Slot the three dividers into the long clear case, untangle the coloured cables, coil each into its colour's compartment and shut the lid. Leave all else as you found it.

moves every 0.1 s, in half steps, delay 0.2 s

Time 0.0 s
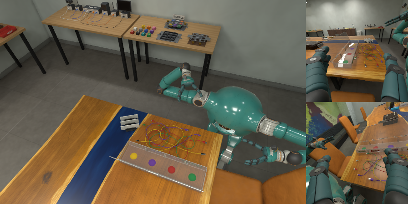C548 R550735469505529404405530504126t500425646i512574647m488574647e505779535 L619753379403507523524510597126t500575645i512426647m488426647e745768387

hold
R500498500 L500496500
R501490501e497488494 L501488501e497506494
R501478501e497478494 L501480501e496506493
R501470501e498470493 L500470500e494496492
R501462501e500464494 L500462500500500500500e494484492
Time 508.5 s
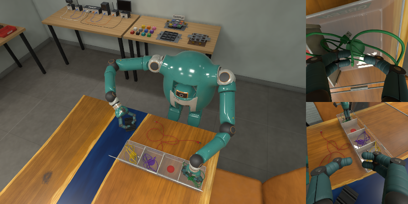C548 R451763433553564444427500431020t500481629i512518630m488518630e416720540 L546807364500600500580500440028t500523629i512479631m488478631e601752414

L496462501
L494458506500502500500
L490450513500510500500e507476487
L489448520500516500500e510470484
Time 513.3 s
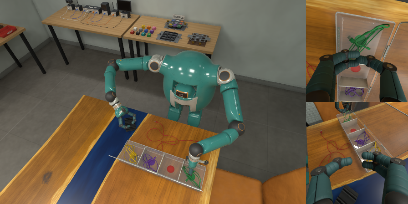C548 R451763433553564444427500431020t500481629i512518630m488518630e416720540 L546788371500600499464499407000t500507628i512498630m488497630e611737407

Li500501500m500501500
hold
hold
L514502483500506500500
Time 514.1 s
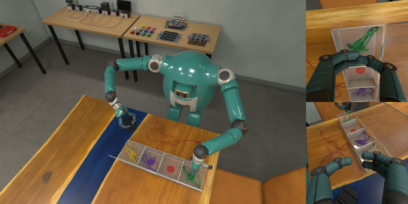C548 R451763433553564444427500431020t500481629i512518630m488518630e416720540 L552787365500600500447500415000t500507629i512497630m488497630e613734407

L519528471500512500500
L508536486
L499542499500502500500
L494542506
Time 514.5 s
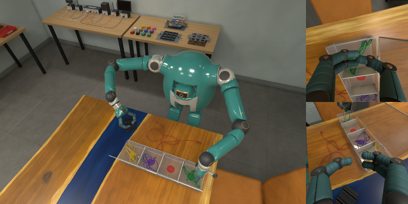C548 R451763433553564444427500431020t500481629i512518630m488518630e416720540 L556793359500600500440500420000t500507629i512497630m488497630e613735407

L492536506i500502499m500502499
L489534509t500498499i500503499m500503499
L487534510
L487528510i500503499
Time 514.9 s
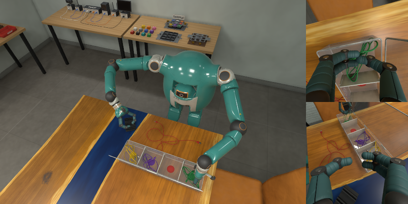C548 R451763433553564444427500431020t500481629i512518630m488518630e416720540 L554801360500600501440500420000t500507629i512498630m488497630e611739408

L485522510t500497499
L483518512
L483514512
Lm500503499
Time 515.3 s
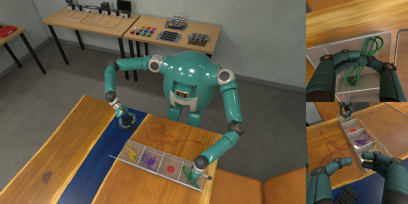C548 R451763433553564444427500431020t500481629i512518630m488518630e416720540 L551807362500600500440500420000t500506629i512499630m488498630e609741409

L497502503
hold
Lm500503498
Li500503498
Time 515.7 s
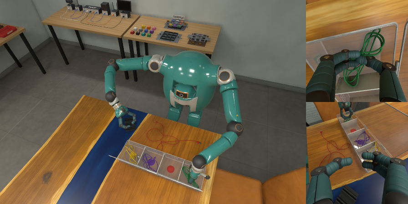C548 R451763433553564444427500431020t500481629i512518630m488518630e416720540 L550807363500600500440500420000t500506629i512498630m488498631e608742409

R503502500t500502500i500498500m500497500 L500498500
R523506502503498503500t500502499i500499500m500499500 L500486500
R550512504506496508500t500502500i500498500m500498500 L499470501i500502499
R574518502512494514500t500502499 L499460501
R588522499514492517500t500499500i500500501m500500501 L500456503e506490494
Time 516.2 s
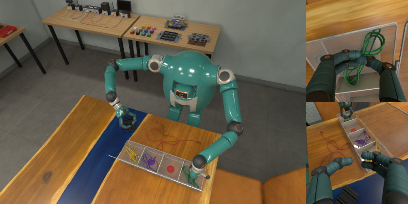C548 R455764433552566446428500431017t500483629i512517630m488517630e415720538 L550805363500600500440500420000t500506629i512499630m488498630e609740409

R587524485514492517500t500502499i500498499m500498499 L500446503
R583526469514492517500t500499501i500500501m500500501 L499440507
R587524465514492517500t500500501i500499500m500499500 L499430513499502510500
R597526472514492517500 L502430524499504521500
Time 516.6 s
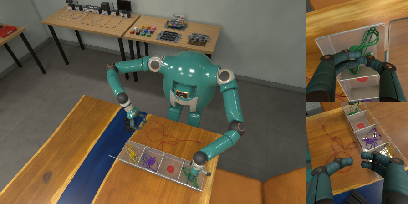C548 R473769431547577456432499426015t500484629i512516630m488516630e416725522 L549794364500600500440500420000t500506629i512499630m488498630e611737407

R610526481514490517500 L503422542499508535500t500499500i500498500m500499500
R619526490514490517500 L504416554499510547500t500500501
R622526504514492517500 L505422552505498552500t500500499
R621530519516492518500 L504434548515480551500t500500499
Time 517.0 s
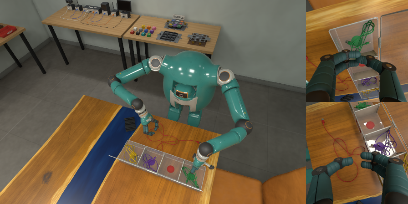C548 R495775426539586468438499422015t500483630i512515631m488515631e424733496 L549778371480598499438486423000t500506629i512498630m488497631e627735409

R602540538517494522500 L503446542523464548500
R579550551520496528500 L503454537532456548500t500499500m500501499e557540547
R550556546523498531500 L503458531536452546500e547546549
R529558531525498532500 L500458528539452543500
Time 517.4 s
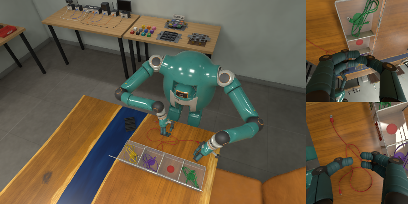C548 R519784432526595481442500419015t500483630i512515631m488515631e441738475 L549763381445584502461477411000t500506629i512497630m488497631e642741418

R516552512522498529500 L500460525543458539500
R510538501516500521500 L499462521544464535500
R506520497509500511500 L499472516534474525500
R501506499 L499482510520484517500
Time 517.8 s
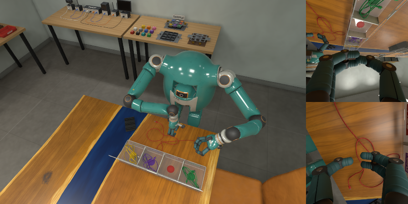C548 R524795437504600498443500418015t500483630i512515631m488515631e454740465 L549753387421562501499500400000t500506629i512497630m488497630e650749428

L499492504510492510500
hold
hold
hold
